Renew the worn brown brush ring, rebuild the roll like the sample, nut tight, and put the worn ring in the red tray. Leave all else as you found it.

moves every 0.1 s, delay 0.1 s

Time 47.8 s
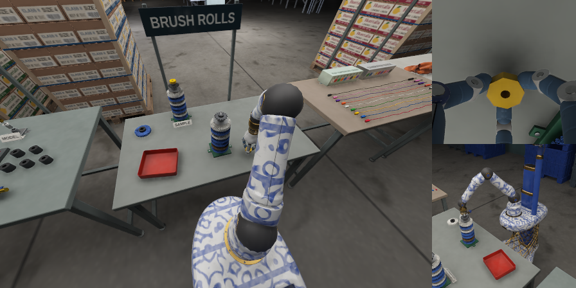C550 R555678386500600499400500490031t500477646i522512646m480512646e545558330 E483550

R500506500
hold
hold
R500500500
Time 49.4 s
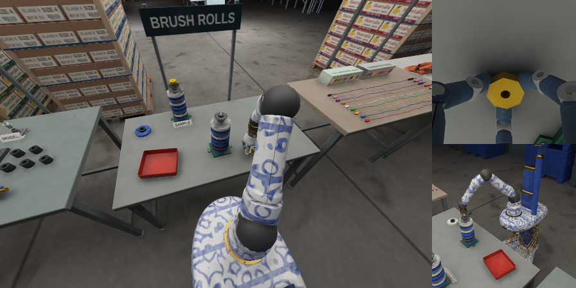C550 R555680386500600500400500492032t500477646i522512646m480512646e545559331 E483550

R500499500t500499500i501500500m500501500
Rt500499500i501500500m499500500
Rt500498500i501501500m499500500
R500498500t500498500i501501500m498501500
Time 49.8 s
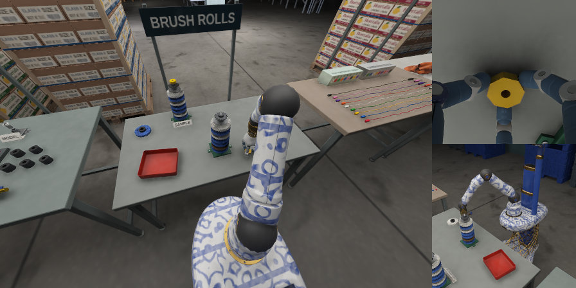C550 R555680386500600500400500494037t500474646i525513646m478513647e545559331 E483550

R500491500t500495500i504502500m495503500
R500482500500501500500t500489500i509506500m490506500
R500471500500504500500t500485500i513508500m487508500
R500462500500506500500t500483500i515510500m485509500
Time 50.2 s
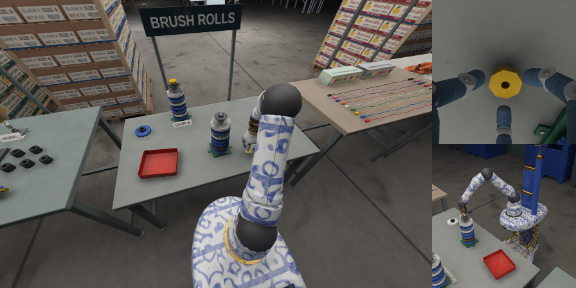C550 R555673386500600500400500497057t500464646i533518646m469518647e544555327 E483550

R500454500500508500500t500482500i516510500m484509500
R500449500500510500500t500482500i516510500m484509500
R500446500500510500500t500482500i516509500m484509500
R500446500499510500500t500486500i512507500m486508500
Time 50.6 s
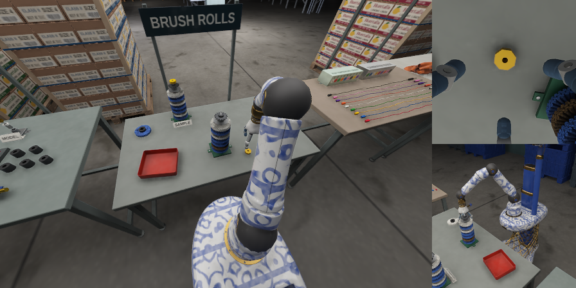C550 R555651386500600501401500510102t500441647i552530647m450529647e541547317 E483550

R500446500499510500500
R499447500500510500500m496502499
R497447500500510500500
R494447501499510501500
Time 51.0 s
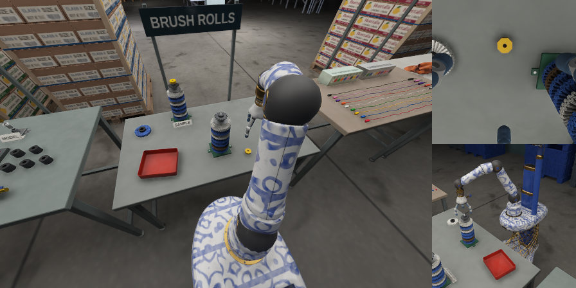C550 R554624386501600501404500528119t500433647i559534647m442534647e539542309 E483550

R487450503499510501500
R479454504499509500500
R466466506500509500500
R455481508500510500500
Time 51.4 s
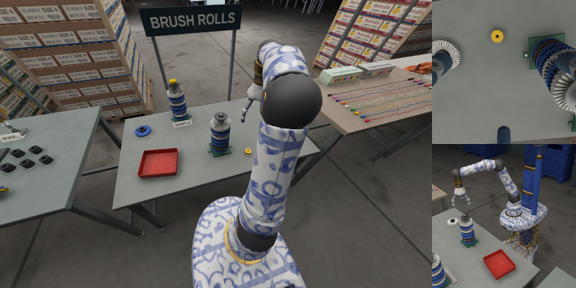C550 R544607388500600501408500540119t500432647i559534647m441534646e535541307 E483550

R448492508499510500500
R446498509500510501500
R448503509500510501500
R452508508500509501500
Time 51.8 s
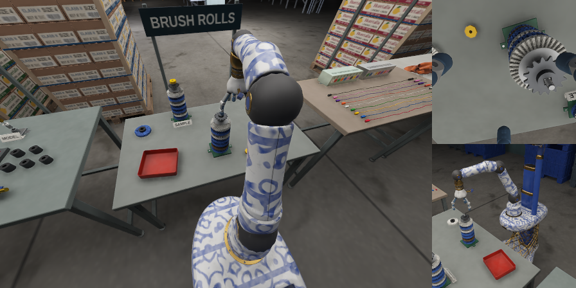C550 R521605392500600500416500554119t500432647i559534647m441534646e529543311 E483550

R466519505500508500500
R481529503500507500500
R493534501500507501500
R498535500501507501500
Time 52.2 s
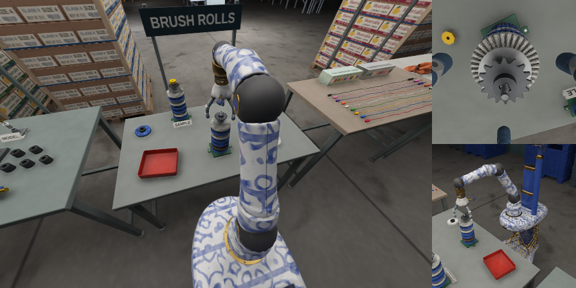C550 R511617393501600499423501563119t500432647i559534647m441534646e525545314 E483550

R500530500501505500500
R500524500500504500500
R501514500
hold
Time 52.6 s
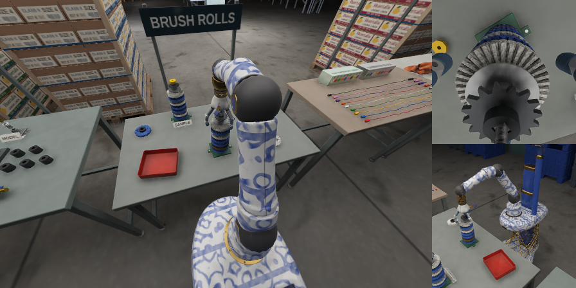C550 R511628393500600500427500568119t500432647i559534647m441534646e525546315 E483550

hold
hold
R500503501t500506500i498499500m503498500
R501507501t500511500i493496500m508496500
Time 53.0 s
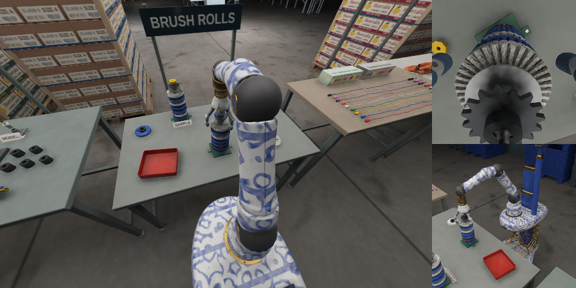C550 R511629393500600500427500568115t500436647i558533647m443533646e525546315 E483550

Rt500513500i490494500m511494500
Rt500508500i490494500m511494500
Rt500493500i490494500m504498500
Rt500499500i493496500m508495500
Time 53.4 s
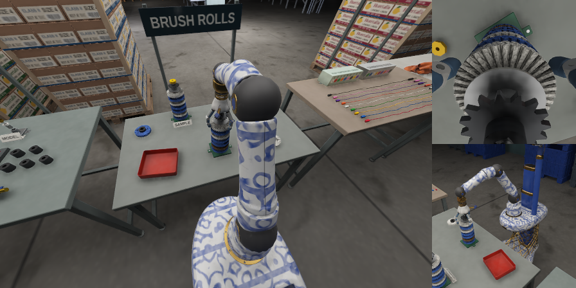C550 R512630393500600500427500568102t500441647i551529647m449529646e525546316 E483550

R500500500t500514500i479489498m523487498
Rt500527498i464481493m538479492
Rt500528497i461479491m540478490
R500500500500501501500
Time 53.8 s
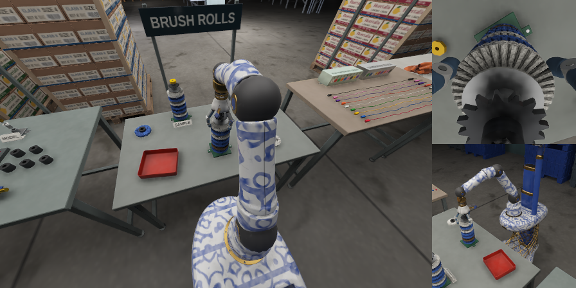C550 R511630394500600500427500568098t500442647i549527647m451528646e525546316 E483550

hold
R501500500500500500500
hold
hold
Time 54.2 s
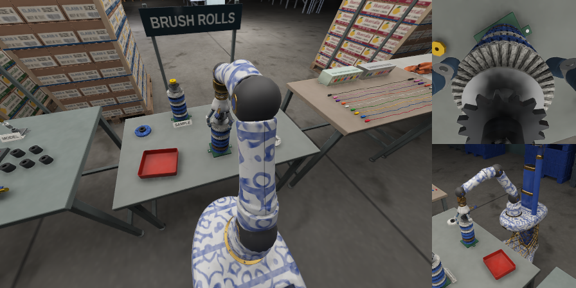C550 R512630394500600500427500568098t500442647i549527647m451528646e525546316 E483550

R500493500
R500487500
R501482499
R501480499
R501476500
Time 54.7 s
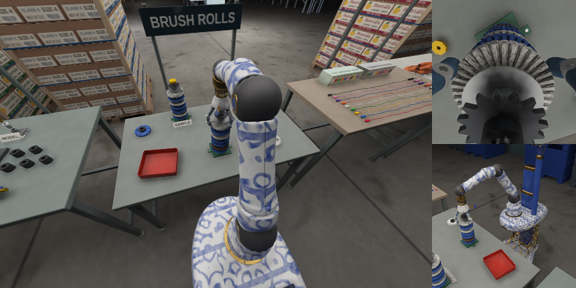C550 R512625393500600500427500568098t500442647i549527647m451528646e525546315 E483550

R501473499
R501471499
R500472500
R499474500
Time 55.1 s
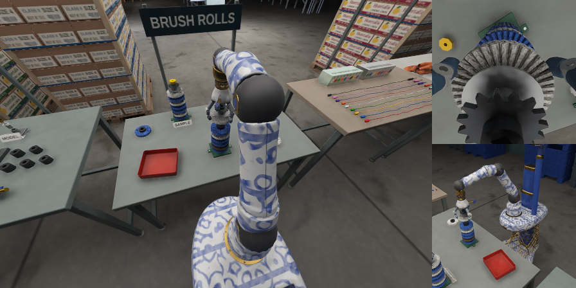C550 R512615394500600500427500568097t500442647i549527647m451527646e525545313 E483550

R500475499
R500478500
R500482500i461480490m540480490
R500490499
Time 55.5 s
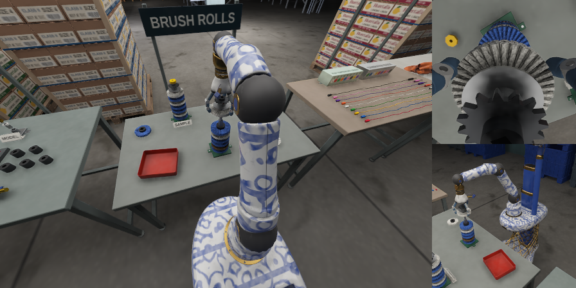C550 R512604394500600500427500568097t500442647i549527647m451527646e525545313 E483550

R500496499
hold
hold
R493499492
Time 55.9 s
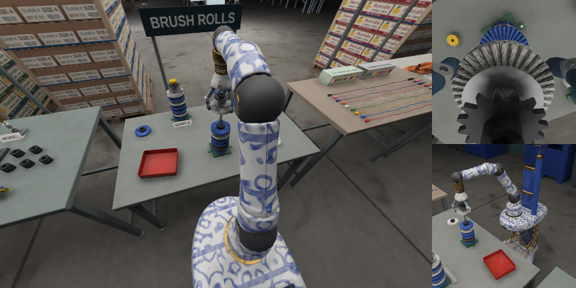C550 R512603393500600500427500568097t500442647i549527647m451527646e525545313 E483550

R485499483
R477498473
R472498466
R468498461
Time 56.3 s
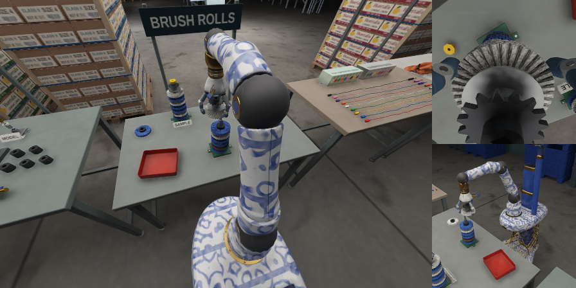C550 R502603383500600500427500568097t500442647i549527647m451527646e524541304 E483550

R466499460
R465503459m540481490
R467510461
R472523466
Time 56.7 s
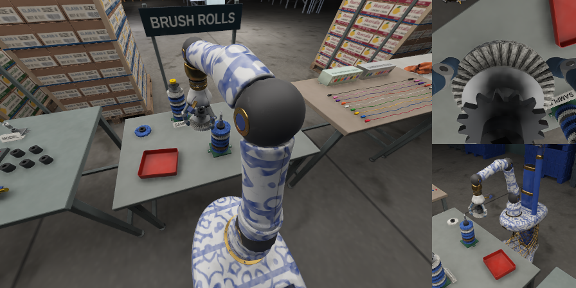C550 R485607363500600501427500569097t500442647i549527647m451527646e524537292 E483550

R477536473
R484545482
R490549488
R494551493
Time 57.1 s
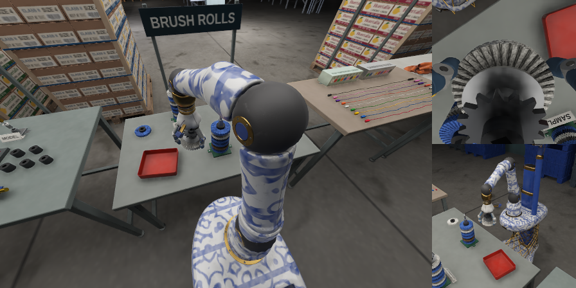C550 R479626356500600500427500569097t500442647i549527647m451527646e522537292 E483550

R497552496
R499552499
R500552500
R501552500
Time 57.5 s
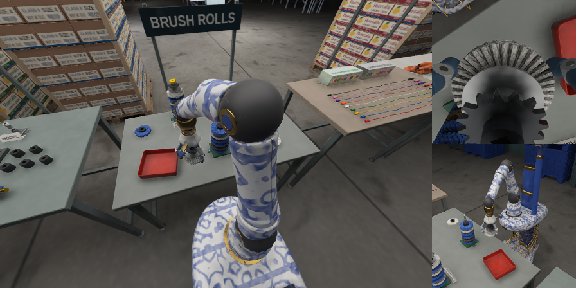C550 R478650355500600500427500568097t500442647i549528647m451527646e517540301 E483550

R501552500
R500548501m540482490
R500542501
R500533500
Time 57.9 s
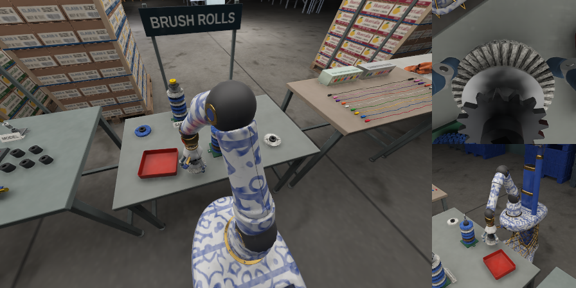C550 R478674355500600500427501568097t500442647i549528647m451527646e510548313 E483550

R501523500
R501515500
R500509500
R500503500
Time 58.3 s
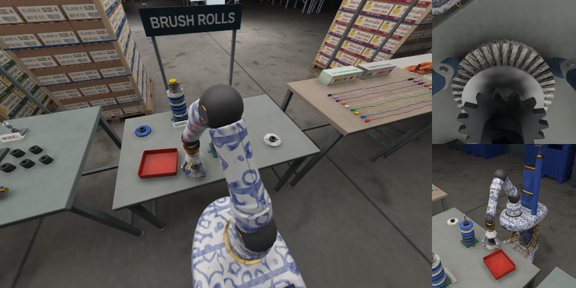C550 R478680355500600500427500568097t500442647i549528647m451527646e507552317 E483550

hold
hold
R500499500500502500500t500514500i479489498m522491498
R500499500500503500500t500500501i500500501m500500501
Rt500499500i501500500m499500500
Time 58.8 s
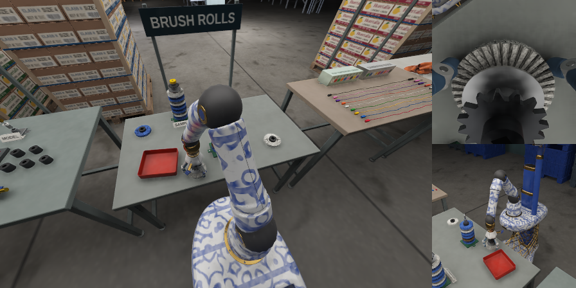C550 R478680355500600500428500570098t500442647i550528647m451527647e507552317 E483550

Rt500499500i501501500m499501500
Rt500499500i501501500m499501500
R500498500500500501500t500498500i501501500m499501500
R500489499501500502500t500492500i506504500m493504500
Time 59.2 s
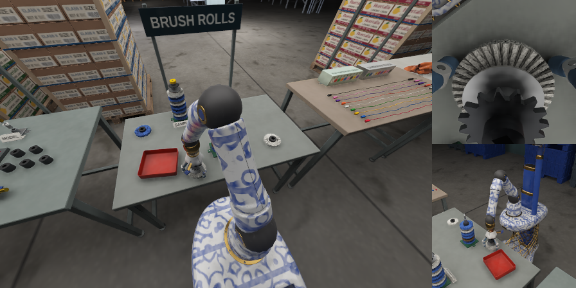C550 R478680355500600500429500570104t500439647i552529647m448529647e507551317 E483550

R501479499503500503500t500488500i511507500m489507500
R502467499504500504500t500489500i510507500m489507500
R502459499505499505500
R504454498505499505500
